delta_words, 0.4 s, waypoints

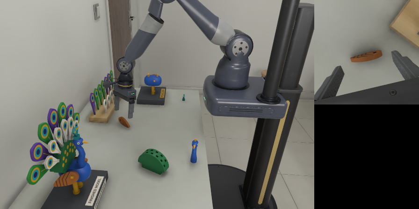R -153 561 1005, -10 99 -9, -69 0 72, 92. Base. Camera 1392, 0 46 89, 100 0 0

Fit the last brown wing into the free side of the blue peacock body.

R right 5 down 30 B500500500
